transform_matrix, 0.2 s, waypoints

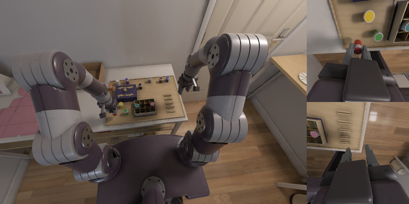R 402 -254 180, 1 0 -100, 28 -96 0, 44. L 360 203 101, 1 1 -100, -28 -96 -2, 27. Base. Camera 9 -9 746, 51 -7 -86, -13 -99 0
right matrix: 0.961 0.278 0.009 0.402 0.278 -0.961 0.000 -0.254 0.009 0.003 -1.000 0.180; gripper: 0.044
left matrix: 0.960 -0.278 0.014 0.360 -0.278 -0.960 0.012 0.203 0.010 -0.015 -1.000 0.101; gripper: 0.027
base: 0.000 0.000 0.000

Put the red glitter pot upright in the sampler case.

right matrix: 0.961 0.278 0.009 0.403 0.278 -0.961 0.001 -0.254 0.009 0.002 -1.000 0.180
left matrix: 0.960 -0.278 0.012 0.383 -0.278 -0.960 0.003 0.158 0.011 -0.006 -1.000 0.117; gripper: 0.022
